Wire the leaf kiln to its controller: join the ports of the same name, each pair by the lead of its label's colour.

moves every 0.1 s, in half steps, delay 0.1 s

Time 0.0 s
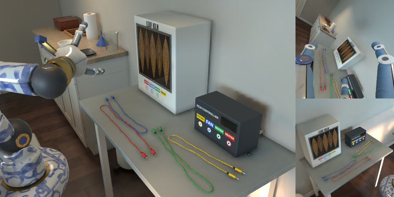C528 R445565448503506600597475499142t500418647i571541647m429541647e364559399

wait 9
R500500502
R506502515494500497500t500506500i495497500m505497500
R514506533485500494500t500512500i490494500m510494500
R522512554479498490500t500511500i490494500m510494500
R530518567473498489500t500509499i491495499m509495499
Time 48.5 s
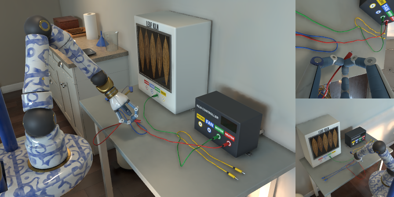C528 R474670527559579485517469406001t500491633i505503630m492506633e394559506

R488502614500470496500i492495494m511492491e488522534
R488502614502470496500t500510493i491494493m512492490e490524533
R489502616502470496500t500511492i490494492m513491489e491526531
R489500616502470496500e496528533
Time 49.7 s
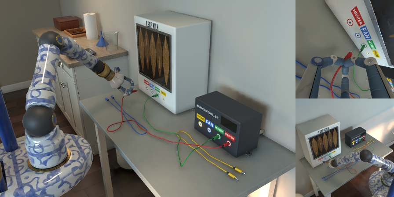C528 R466670605564573525565465433001t500491633i505503631m492506633e395579529

R535518581502486498500
R541520560504490498500
R538518536
R530512521502498500500
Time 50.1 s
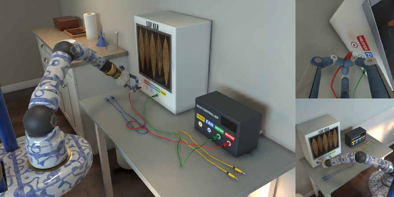C528 R473674622563571531570465438001t500491633i505503631m492506633e405592536

R519506510t500509494i492495494m511492491
Rt500508494i493496495m509493492
hold
hold
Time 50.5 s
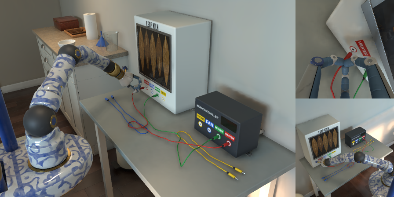C528 R476676624563571531570465438001t500491633i505503631m492506633e409596538

R504500504498502502500
R509502507497504506500
R511504505
R510506501e520508500
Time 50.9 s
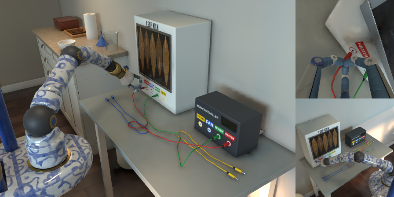C528 R477676625561573529570466437001t500491633i505503631m492506633e411597538

R510506499e520506500
R510506501e514506500
R510502503
R510500503
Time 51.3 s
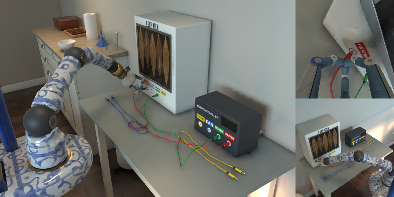C528 R479677625561574529570466437001t500491633i505503631m492506633e415599538

R508500503t500509494i492495494m511492491
Rt500510493i491494493m512492490
Rt500511492i490494492m513491488
hold
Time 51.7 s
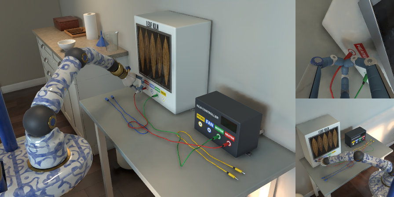C528 R480677626561573529570466437001t500491633i504503630m491506633e415599538

R506500501t500512491i489493491m515491487
R510500503i488493490m516490486
R515502504t500513491
R519502506
R521500508
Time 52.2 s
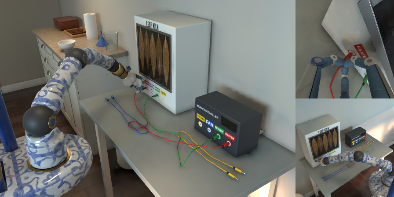C528 R480677626561574529571466438001t500491633i504503630m491506633e416600538

R523500508
R521500508
R521502508
hold
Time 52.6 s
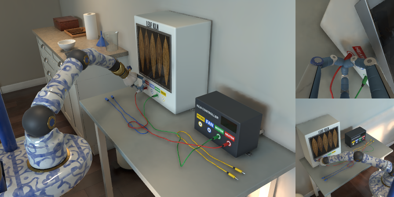C528 R481677627561574529571466438001t500491633i503503630m490506634e417602538

R512502503
R508502499
R502502496
R499502494500502500500
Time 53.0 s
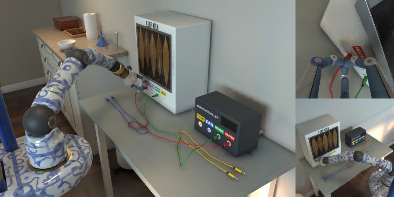C528 R481677627561573530571466438001t500491633i503503630m491506634e417601538

R499502494
hold
hold
hold
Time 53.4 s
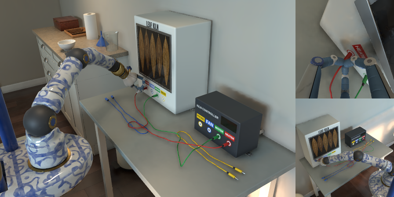C528 R481677626561573529570466437000t500491633i504503630m491507634e417600538

R500500498t500511492i490493492m514490487
Rt500503496i499498497m506495493
R496500496t500493499i509504501m496501497
R491496495t500490499i512506502m492503499
R481480490t500490501i511507503m491504501
R472468483504498504500t500495500m494503501
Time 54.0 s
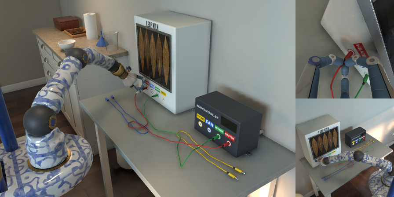C528 R480677625561574529570466437010t500486632i510506631m489507631e416599538

R461460478522494516500t500499500i503502500
R453460473536492530500i501500500
R453470473539490544500
R451482477536488554500
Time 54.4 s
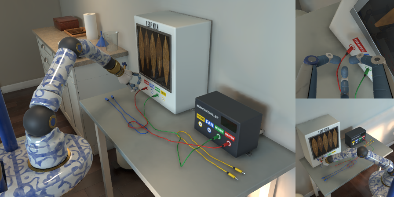C528 R472669621552575542575484436023t500481632i517510632m483510632e413583530

R451492479529488559500
R450496483521490562500
R451498489511490565500e670554413
R451502491501488568500e667596423
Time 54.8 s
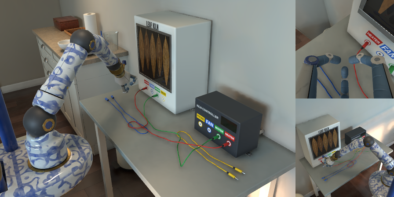C528 R460668617516577561577529444023t500481632i517509633m483510632e435576513

R457508495493488563500e631622451
R458518501484490556500e589630484
R462530504479492547500e553624510
R471536507480492536500e521598528
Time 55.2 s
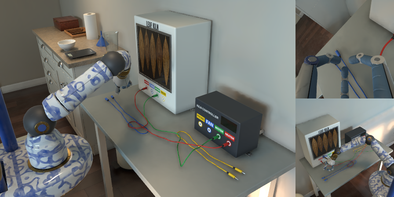C528 R448671615476579556562557446023t500481632i517509633m483510632e462598503

R477536509486496522500e503564530
R483528510493498511500e498542520
R492514505
R498504502
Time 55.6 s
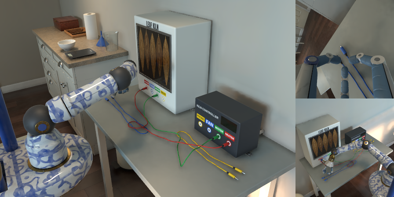C528 R442678617460579546553561441023t500481632i517509633m483510632e464613509

hold
hold
R489510507
R477520515
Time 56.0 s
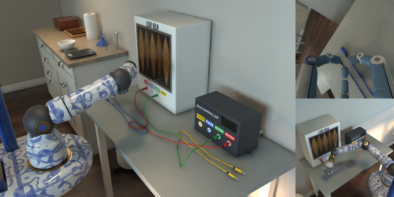C528 R442679617459579546553561441023t500481632i517509633m483510632e464614509

R474528519
R476530517
R483528512
R489526507
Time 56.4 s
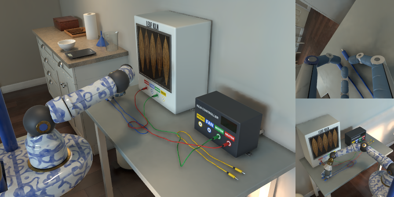C528 R436685621459579546553561441023t500481632i517509633m483510632e462617513

R494520503500500498500
R498516500
Rm500501501
hold
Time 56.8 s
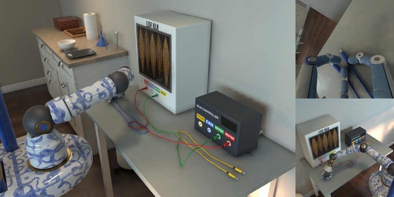C528 R436688622460580545553561441021t500481632i517508632m483507631e461619515

Ri500502501m500503502
hold
Rt500503500i497501501m502502502
R496510502500500502500t500505500i495499500m504500501
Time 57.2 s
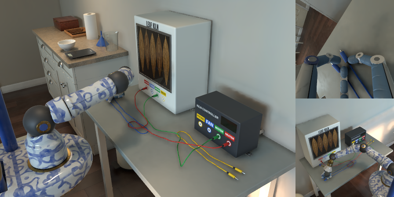C528 R436688621460580545553560441021t500481632i517508632m484507632e461619515

Rt500505500i495499500
Rt500504500i495499500m505500500
Rt500504500i495499500m505500500
Rt500504500m504500501
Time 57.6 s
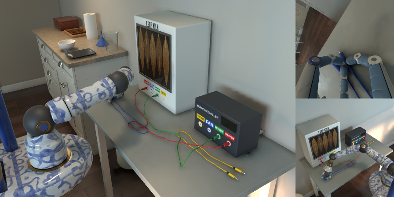C528 R435688621459580545553560441011t500487632i512505632m487505632e461620515

Rt500499500i500502500m504500501
Rt500502499i496499498m503501499
R500506502t500504498i494498497m505500497
R500496502i493498497m506500497
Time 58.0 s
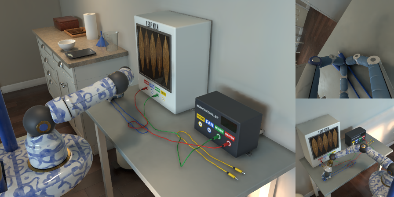C528 R435689622459580545553561441008t500488632i511505632m488504632e461620515

R500484500t500503498m506500496
R504470496t500502499i494498497m506499497
R507462491t500502499i493497496m507499496
R509468491t500503499m505498498
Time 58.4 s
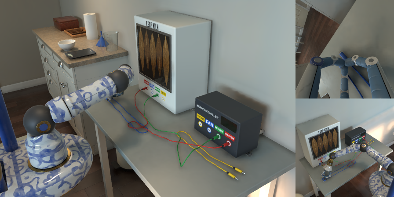C528 R436684621459579545553561441000t500492630i507504631m492504630e461618514

R507480493t500498503i501501502m498502503
Rt500502502i498499501m502499502
Rt500503502i497498501m503499502
Rt500500501i501500500m500501500
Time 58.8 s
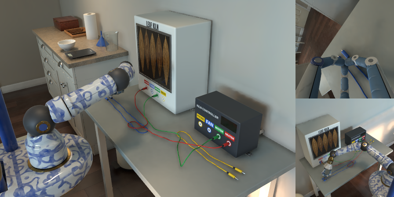C528 R437680620459579545553561441001t500492633i507504633m492504633e462615512

R509488489500504500500t500492499i507504499m494504499
R519470476500508500500t500488500i510505499m491505499
R537462454500516500500t500491500
R557462431500526500500
